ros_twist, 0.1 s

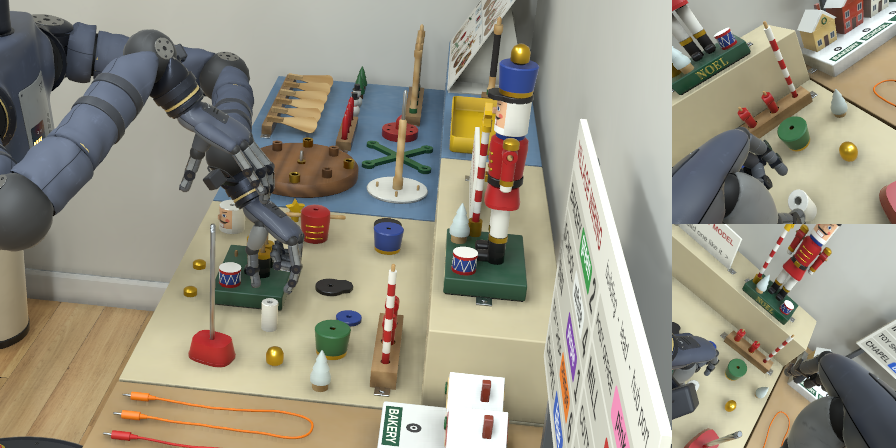R 466 -234 299, 0 0 -100, 100 0 0, 96, tips 15 -12 123, 21 106 124, 4 106 125, -13 107 122, -28 104 102. L 530 -122 86, -6 -24 -97, -97 24 0, 24, tips 15 -19 124, 15 -74 125, 7 -44 74, -10 -40 66, -21 -39 60. Base. Camera 668 -1728 953, -2 90 -42, 100 5 5

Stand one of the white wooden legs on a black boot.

right_twist: {linear: {x: 0.000, y: 0.000, z: 0.000}, angular: {x: 0.00, y: 0.00, z: 0.00}}
right_gripper: {position: 0.096}
right_thumb: {thumb_x: 0.000, thumb_y: 0.000, thumb_z: 0.000}
right_index: {index_x: 0.000, index_y: 0.000, index_z: 0.000}
right_middle: {middle_x: 0.000, middle_y: 0.000, middle_z: 0.000}
right_ring: {ring_x: 0.000, ring_y: 0.000, ring_z: 0.000}
right_little: {little_x: 0.000, little_y: 0.000, little_z: 0.000}
left_twist: {linear: {x: -0.001, y: 0.006, z: -0.103}, angular: {x: 0.00, y: 0.00, z: 0.00}}
left_gripper: {position: 0.019}
left_thumb: {thumb_x: 0.000, thumb_y: -0.026, thumb_z: 0.000}
left_index: {index_x: 0.000, index_y: 0.020, index_z: 0.000}
left_middle: {middle_x: 0.000, middle_y: 0.000, middle_z: 0.000}
left_ring: {ring_x: 0.000, ring_y: 0.000, ring_z: 0.000}
left_little: {little_x: 0.000, little_y: 0.000, little_z: 0.000}
cmd_vel: {linear: {x: 0.000, y: 0.000}, angular: {z: 0.00}}
